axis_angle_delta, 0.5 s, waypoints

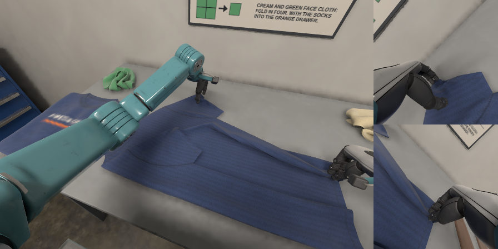R 523 -282 860, 9 0 -100, 100 0 9, 0, tips 13 37 125, 22 49 125, 2 51 126. L 727 164 868, 0 0 -100, -100 0 0, 51, tips 15 -14 124, 21 -80 125, 4 -80 125. Base. Head 20 46. Camera 186 28 1265, 66 24 -72, 34 -94 0

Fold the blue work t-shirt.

right position: 0.0 0.0 0.0; thumb: 0.8 4.3 -2.4; index: -0.4 -2.7 -1.5; middle: 0.3 -1.4 -0.9
left position: 1.0 0.5 -2.7; gripper: 5.2; thumb: 0.0 0.0 0.0; index: 0.0 0.0 -0.1; middle: 0.0 0.0 0.0
head: 0.1 0.0
